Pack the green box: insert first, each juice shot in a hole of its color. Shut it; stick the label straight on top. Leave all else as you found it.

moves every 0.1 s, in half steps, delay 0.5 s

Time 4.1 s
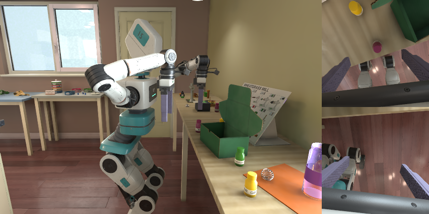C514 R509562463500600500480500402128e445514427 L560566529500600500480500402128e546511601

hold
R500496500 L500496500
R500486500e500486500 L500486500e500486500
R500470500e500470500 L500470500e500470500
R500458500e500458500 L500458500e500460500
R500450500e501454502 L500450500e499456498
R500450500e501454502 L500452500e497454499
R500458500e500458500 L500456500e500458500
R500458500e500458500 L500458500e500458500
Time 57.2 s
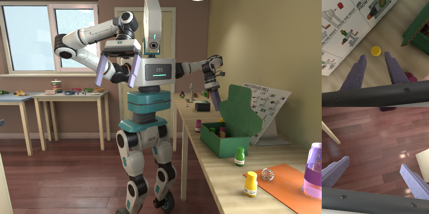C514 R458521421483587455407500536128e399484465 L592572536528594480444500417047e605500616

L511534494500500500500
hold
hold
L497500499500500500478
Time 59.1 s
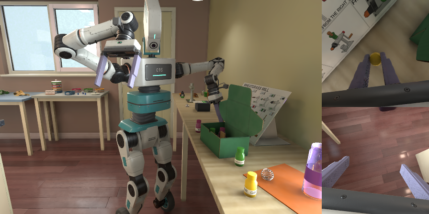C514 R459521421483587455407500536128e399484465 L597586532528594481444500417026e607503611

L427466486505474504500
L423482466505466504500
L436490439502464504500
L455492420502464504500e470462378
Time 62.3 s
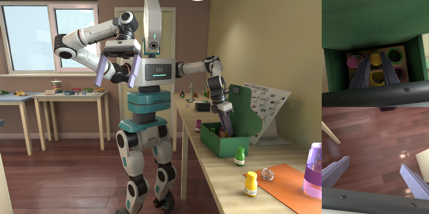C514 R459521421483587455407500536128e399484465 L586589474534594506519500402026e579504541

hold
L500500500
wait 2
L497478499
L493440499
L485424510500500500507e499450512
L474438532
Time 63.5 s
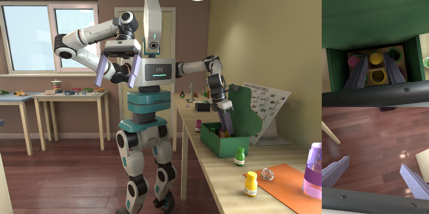C514 R459521421483587455407500536128e399484465 L585583474534594506519500402039e579502541

L450498585503498501500e515472533
L452498584e513478529
L452500584e512482527
L450500585501498502500
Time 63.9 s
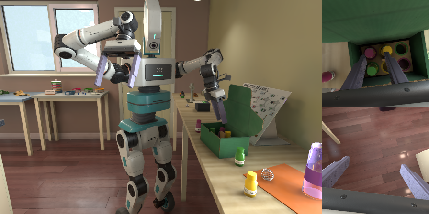C514 R458521421483587455407500536128e399484465 L577573487534594506518499402046e585491550

L449498583
L449498583
L462498565503498501500
L483500532
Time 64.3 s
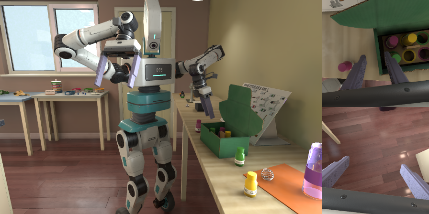C514 R458521421483587455407500536128e399484465 L566573505534594506519500402046e588485558

hold
hold
hold
L512544505
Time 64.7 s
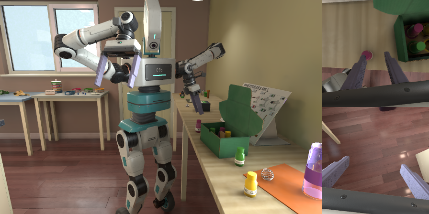C514 R458521421483587455407500536128e399484465 L556572523534594506519499402046e589482561

L524584512e514538493
L528586510
L521562505
L511534503
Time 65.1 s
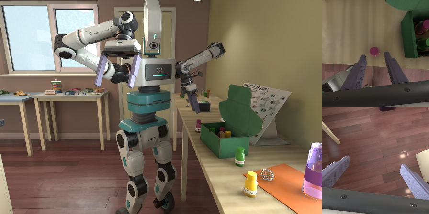C514 R458521421483587455407500536128e399484465 L555572525534594507520500402046e589482561

hold
hold
L499500498500500500478
hold
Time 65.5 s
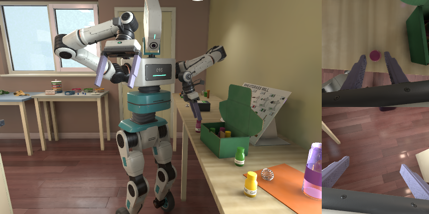C514 R459521421483587455407500536128e399484465 L559587527533594508520501402046e592491560

L500500500
hold
hold
hold
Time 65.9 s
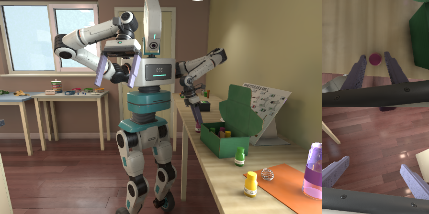C514 R458521421483587455407500536128e399484465 L560590527534594507520500402046e592491560

hold
L500500500500500500496
hold
hold
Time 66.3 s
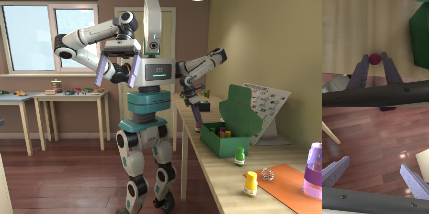C514 R458521421483587455407500536128e399484465 L560590527533594507520501402027e592492560

L500458500
L500414500
L500396500
L501402497500500500500e494448535
L504416482500504500500e489458522
L507434462500508500500e488474507
L513460434500514500500e485492485
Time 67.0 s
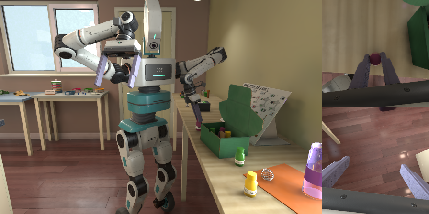C514 R459521421483587455407500536128e399484465 L560584527533594507520500402027e592490561

L519478411500518500500
L522490400500522500500
L522492400498522501500
L522496400497522499500
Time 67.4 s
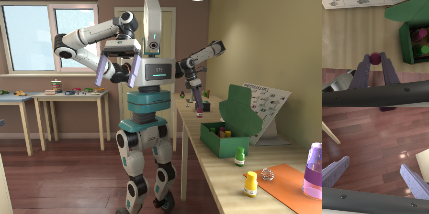C514 R458521421483587455407500536128e399484465 L561563523533594506517500401027e591478569

L521500398497522499500e476516454
L521506398497522499500e473518453
L521510398497524499500e470524452
L522512400499524498500
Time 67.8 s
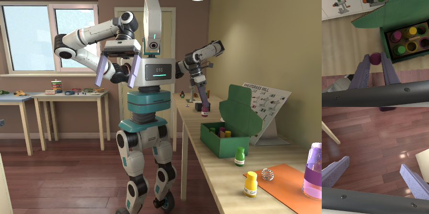C514 R458521421483587455407500536128e399484465 L565559506533594503504501400027e588480563

L521512398496522497500
L519512399496522497500
L519510407498522496500
L512506442
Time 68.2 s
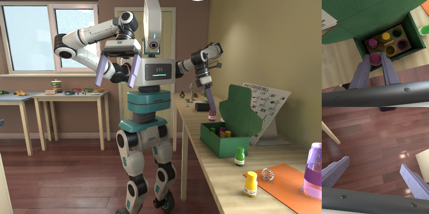C514 R458521421483587455407500536128e399484465 L570560481532595496486501401027e582485550

L504502478497504499500
L503500496
hold
hold
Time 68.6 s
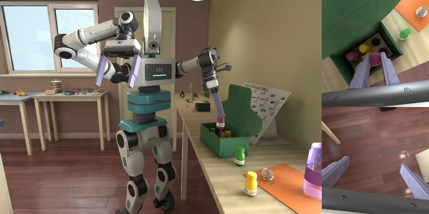C514 R458521421483587455407500536128e399484465 L573562463532594492472501404027e575491542

hold
L500542500e503516496
L500584500e505534493
L497588499e505540493
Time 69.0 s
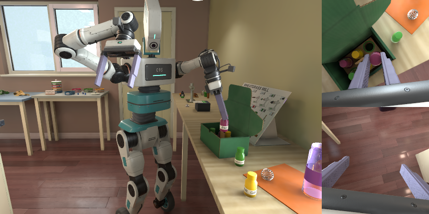C514 R459521421483587455407500536128e399484465 L574562458532594489468500405027e571494538

L497564499e502528495
L498546501
L500536500
L500538500
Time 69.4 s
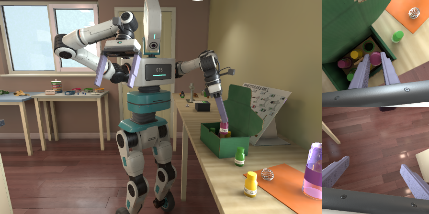C514 R458521421483587455407500536128e399484465 L575571458532594490469500405027e571498537

L500540500
L500526500
hold
hold
